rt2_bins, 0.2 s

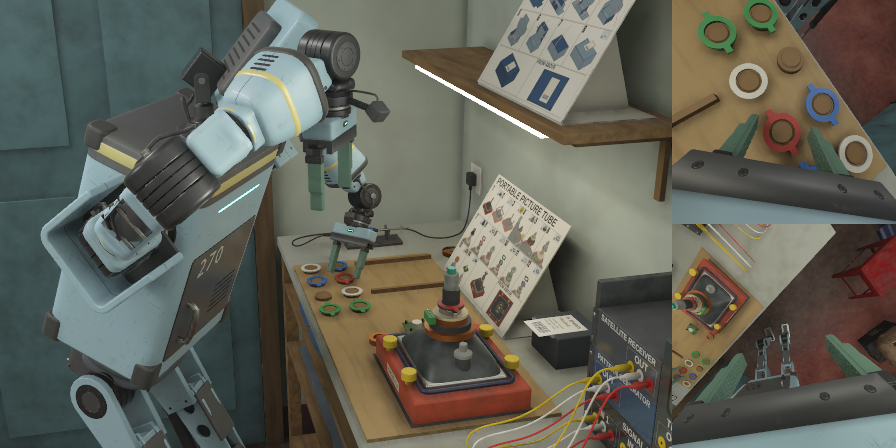R 403 -182 526, 0 0 -100, 0 -100 0, 110. L 140 595 39, -12 -49 -86, -97 22 1, 69. Base. Camera 844 -1352 926, -33 88 -34, 94 34 -2

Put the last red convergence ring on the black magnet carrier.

0 128 128 128 128 128 128 0 128 128 123 128 128 128 95 128 128 128
